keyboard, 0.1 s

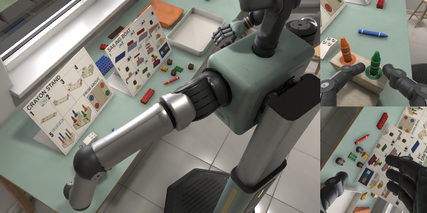R 327 1073 1228, -75 64 -14, -59 -75 -28, 56, tips 0 -48 145, 23 26 146, 0 26 147, -23 27 147. L -203 1257 676, 32 45 83, 94 -1 -35, 25, tips 0 22 145, 23 -102 129, 0 -20 146, -23 -102 130. Base. Camera 1336, 3 79 61, 100 -3 0

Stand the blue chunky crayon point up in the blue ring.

R> x1 L> a3 r9 s7 x1
